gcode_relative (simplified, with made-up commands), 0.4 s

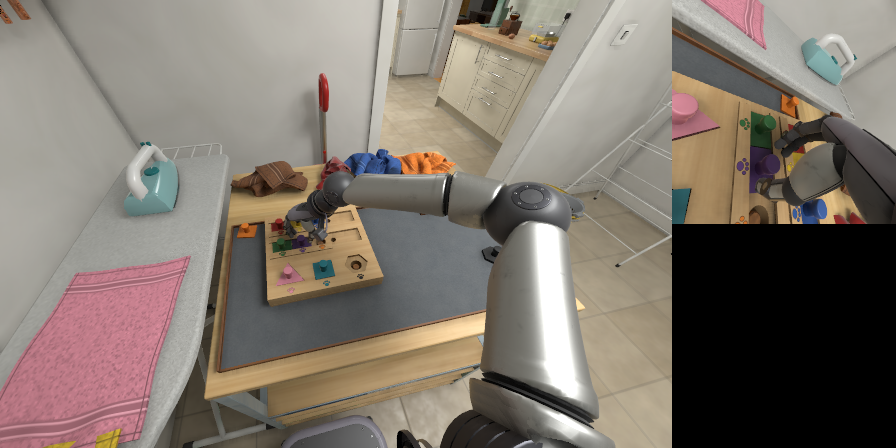R 546 -18 923, -1 4 -100, 61 79 2, 37, tips 13 14 105, 20 64 105, 6 63 105, -8 34 55. Base. Head -12 47. Camera 129 -19 1402, 67 -15 -73, -21 -98 0

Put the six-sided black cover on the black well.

G91 G1 X-17.5 Y-69.6 Z10.4 A0.0 B0.0 C-1.6 S36.6
